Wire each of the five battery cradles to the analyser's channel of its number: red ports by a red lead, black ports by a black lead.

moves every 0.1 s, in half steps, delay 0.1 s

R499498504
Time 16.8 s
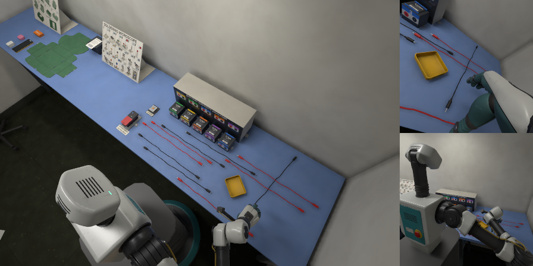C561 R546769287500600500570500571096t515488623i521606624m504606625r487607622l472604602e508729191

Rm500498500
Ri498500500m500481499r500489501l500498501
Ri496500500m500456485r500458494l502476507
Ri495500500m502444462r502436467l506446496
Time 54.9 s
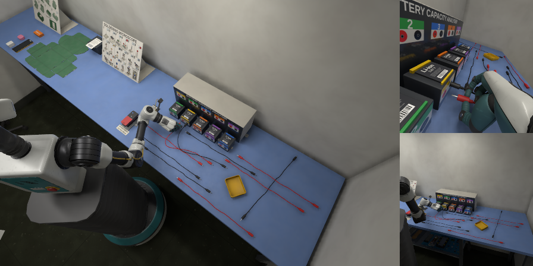C561 R458796427546588516574472439001t518535606i518557608m506546562r490543555l478542550e402759356

Rm500499500
R498496498
hold
hold
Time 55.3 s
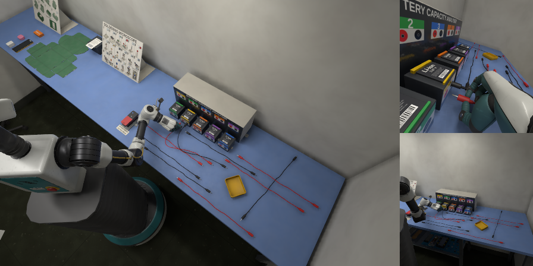C561 R458796427545588516574472439001t518535606i518557608m506545562r490543555l478542550e402759356

R503498505495500503500
R506498511491502507500
R508498514
R506498511
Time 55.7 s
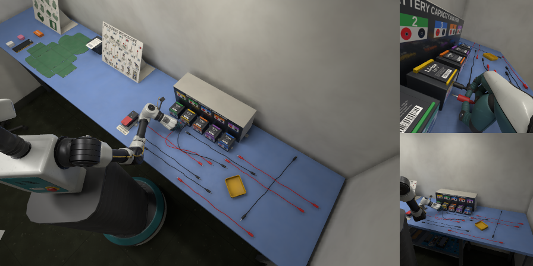C561 R459796429543590512575472440001t518535606i518557608m506545562r490543555l478542550e403757360

R505498507
R505496507
hold
hold
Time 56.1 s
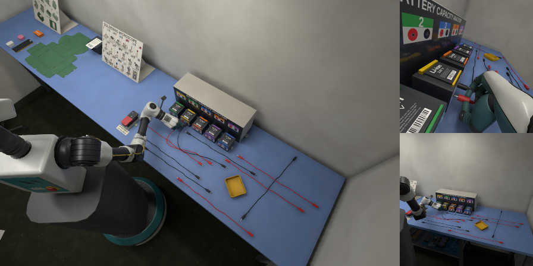C561 R460796430543590512575472440001t517535606i518557608m506545562r490543555l478542550e403756362

hold
hold
R496496501505498497500t502510495i502490494m500500501l501500501
R495496505507496493500i502489494
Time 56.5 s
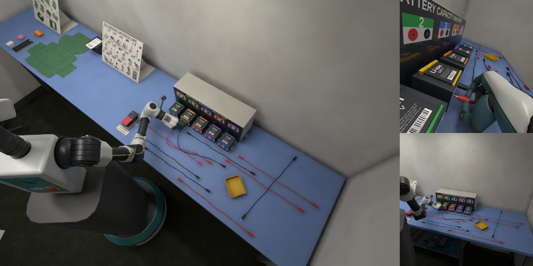C561 R460796430544589513575472440001t517535606i518557608m506545562r490543555l478542550e403757361

R497496508
R501496508t502512494i503488493
R504496511502500500500t502514493i503486492
R506496511t502516491i504484489
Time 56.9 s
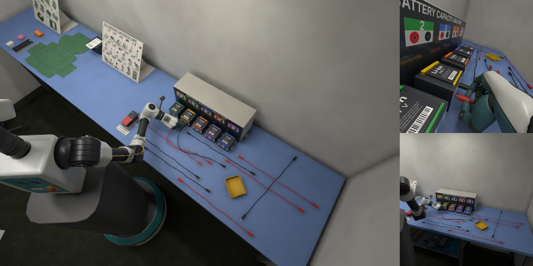C561 R460796431545588515575472440001t518535606i518557608m506545563r490543556l478542551e403757361

R506496513t502518490i504482488
R505494515t503520488i505480486
R505494517t503522486i505478484
R507494519
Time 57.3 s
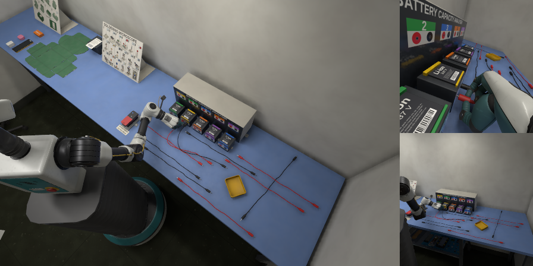C561 R461796432545588515575472440000t517536605i518557608m506545563r490543556l478542551e403756363

R508494522
R508494522t505521487
R506494521
R506494523
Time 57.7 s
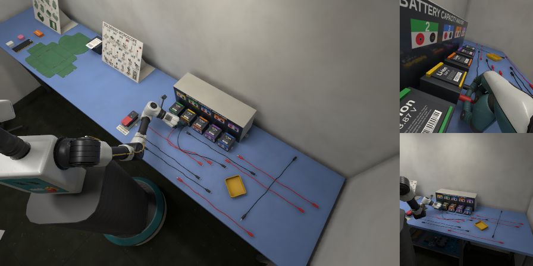C561 R462796433545588515575472439000t516536605i518557608m506545563r490543556l478542551e403755364

hold
R505494519502498498500
R501494508507496493500
R496494499512494490500
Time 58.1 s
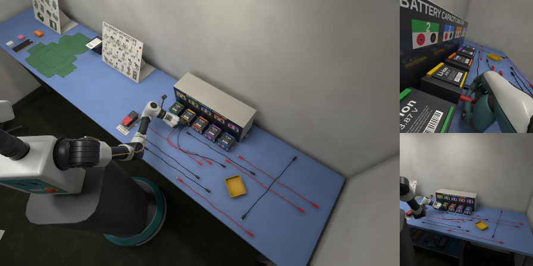C561 R462796434546587516575472439000t515537605i518557608m506545563r490543556l478542551e403755365

R496494497509496493500
hold
Rt504521486
hold
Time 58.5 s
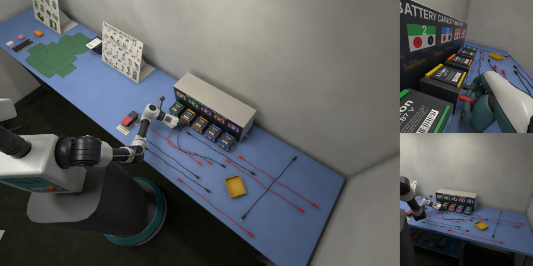C561 R462796434549585521575472440000t516536605i519557608m506545563r490543556l478542551e403757360

hold
Rt502511494i502487493
Rt501500500i500499500
Rt500498500i499501500
Rt499496500i496503498
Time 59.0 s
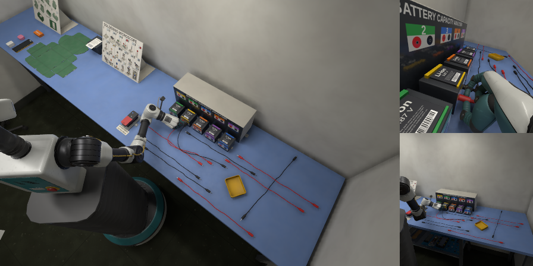C561 R462796433549585521575472440001t516535606i521558610m506545563r490543556l478542551e403757361

Rt500492501i498507498m500499503r500499502l500499501
Rt501492502i498507498m500499506r501496503l501497503
Rt501497500m500500506r500499505l500499504
Rt501501500i500501500m500500506r500499504l500499503
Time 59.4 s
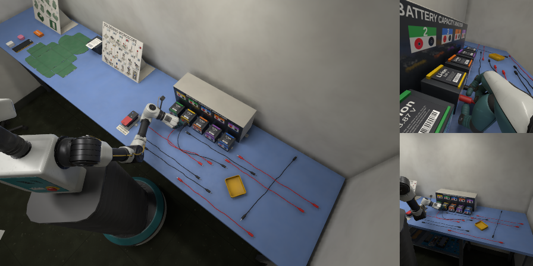C561 R462796434549585522575472440012t516527607i517565607m506544567r490541558l478540553e403757361

R493490495500498500500m500500505r500501505l500501504
R485480491502496500500m500499504r500499505l501499504
R478472486504492501500l501499504
R475470479508486501500r500500502
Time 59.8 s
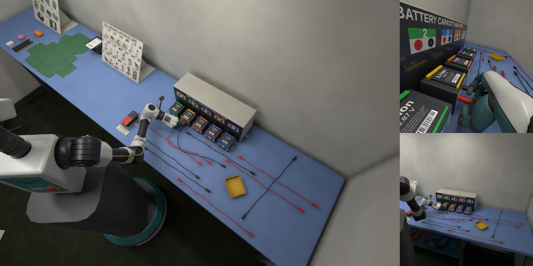C561 R460794433548585523576473441010t517529607i518566608m506543573r490540564l479540558e403758357

R474472475510474504500m500500501r500500501
R473476469511458504500
R473480467510448502500
R474486465506444501500
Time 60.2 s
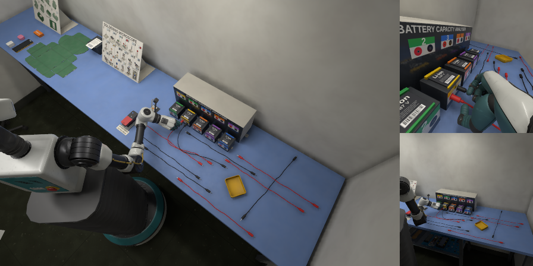C561 R455789428539584539588479458010t517529607i518566608m506543574r490540566l479539559e405762338

R475488467504444499500
R475490467501444496500
R473490469499446496500
R472490475498454498500
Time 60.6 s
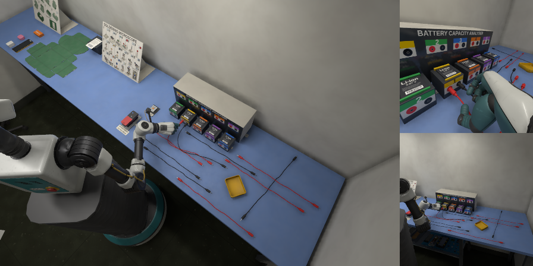C561 R450787423524582551597478490010t517529607i518566608m506543574r490540566l479539559e411760321

R476492484498468498500
R487496494498484500500
hold
R497498504500500500500
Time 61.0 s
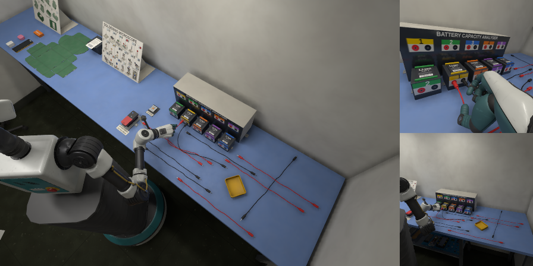C561 R445786419512583555596477514010t517529607i518566608m506543574r490540566l479539559e417755309

hold
hold
R500498500 B501501500
B506507501
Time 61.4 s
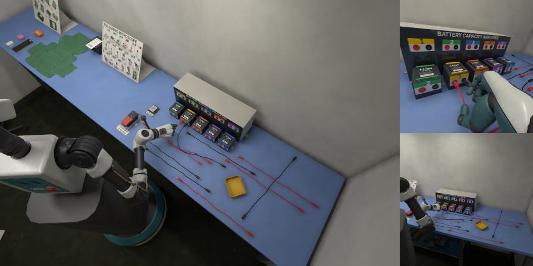C561 R445786419512583555596477514010t517529607i518566608m506543574r490540566l479539559e417755309

B516518501
B526530502
B533538503
B535542504
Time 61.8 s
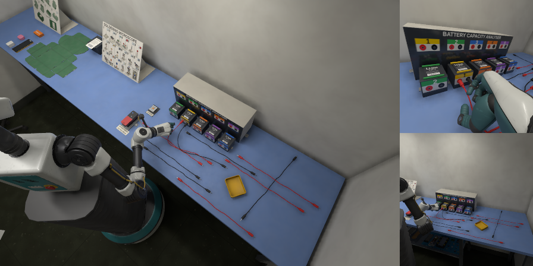C561 R440786424511583555596477514010t517529607i518566608m506543574r490540566l479539559e409756315

B532538503
B524528502
B514515501
hold
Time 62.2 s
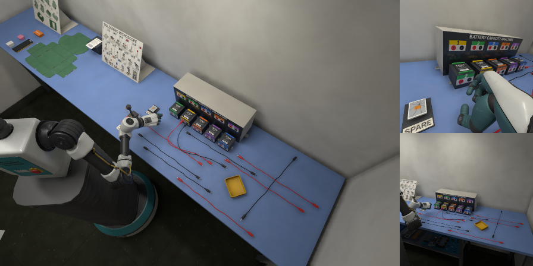C561 R419786440512583554596477515010t517529607i518566608m506543574r490540566l479539559e394755329

hold
hold
hold
hold
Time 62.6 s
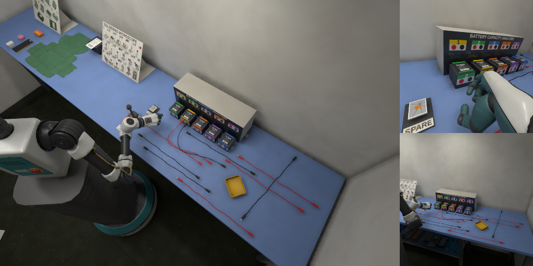C561 R422787438511583555596477515010t517529607i518566608m506543574r490540566l479539559e394755329

hold
hold
hold
hold
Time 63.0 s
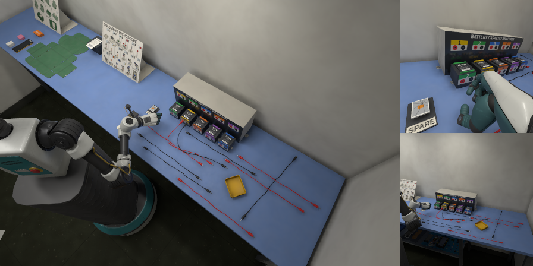C561 R420786439511583555596477515010t517529607i518566608m506543574r490540566l479539559e393755329

hold
R485496481496484499500
R468496462490468500500
R451496441486454502500
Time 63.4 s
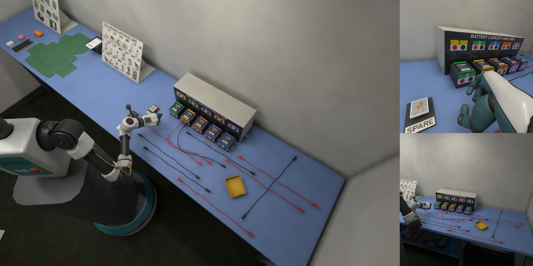C561 R419786436508584554595477522010t517529607i518566608m506543574r490540566l479539559e397752323

R441496433484446501500
R432502427481442505500
R431510431480444509500
R439522441480450511500
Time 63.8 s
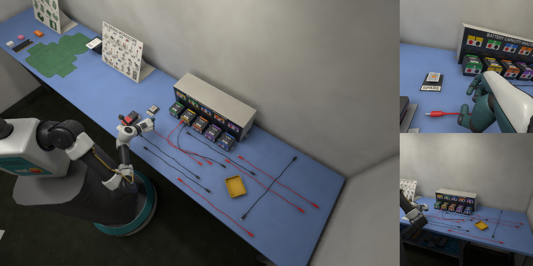C561 R408786424490589544583482553010t517529607i518566608m506543574r490540566l479539559e406740311

R454532451481458513500
R473536471485470514500
R490534488490482512500
R496520499495490507500
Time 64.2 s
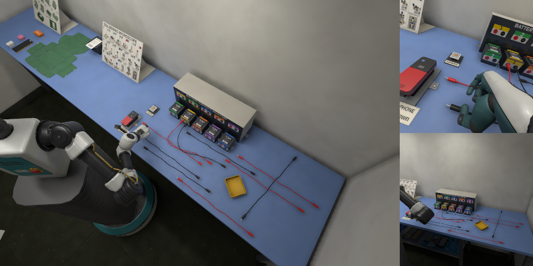C561 R398794412470592526563498578010t517529607i518566608m506543574r490540566l479539559e418726307

hold
R497498504500500500500
R497498504
hold
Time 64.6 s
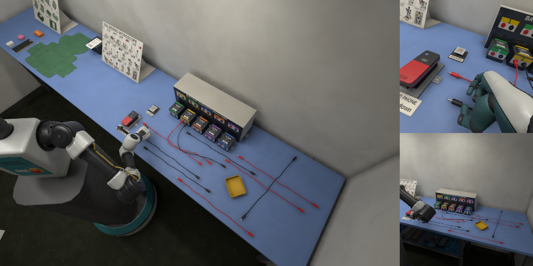C561 R398795412468591524560500580010t517529607i518566608m506543574r490540566l479539559e419725307

hold
R490516508
R482534511
R482538511
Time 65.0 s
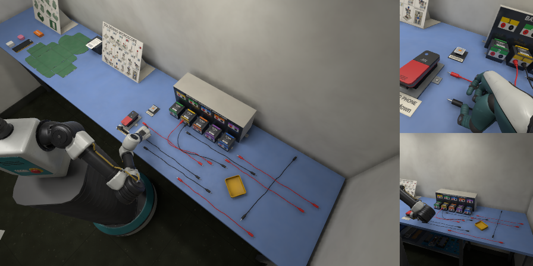C561 R397798413468591524561500579010t517529607i518566608m506543574r490540566l479539559e411732306

R489532506500498500500
R495518503
R498508502
hold
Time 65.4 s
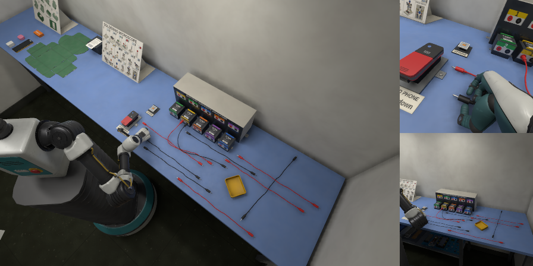C561 R395803413467591524560500580010t517529606i518566608m506543574r490540566l479539559e405737305

hold
Rt500504500i500495500
hold
hold
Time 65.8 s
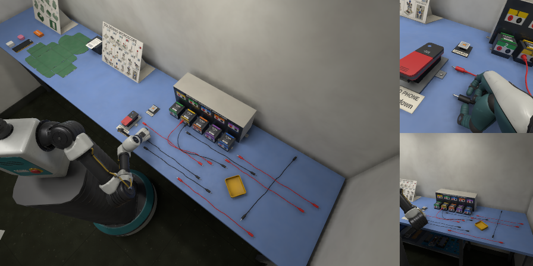C561 R395803413467591524560500580008t517531606i518563608m506543574r490540566l479539559e405737305

Rt500502500i501495500
Rt500502500
Ri501495500
Rt500498500i500499500
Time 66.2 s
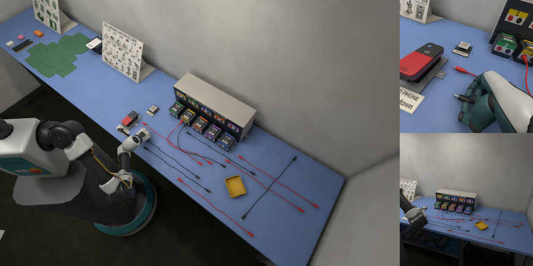C561 R395803414467591524560500580002t518533606i519559608m506543574r490540566l479539559e405737305

Rt501505498i501495497m500500499r500500499l500500499
Rt501511494i502489493m500500497r500500497l500500497
Rt502516492i503486491l501500497
R500496502500502500500t501510495i502490495m500500497r500500497
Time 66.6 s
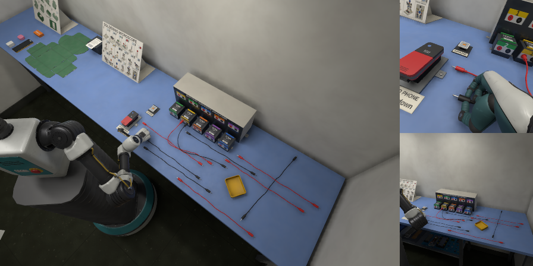C561 R395804414467591524560500580000t518535605i519557607m506543572r490540564l479539557e404737305

R500482502498510502500t500507497i501493497m500500497r500500497l501501497
R501464504498518502500t500506498m500500497
R511446518498528500500m500500497r500500497
R527436533501534496500m500500497r500500497l500500498
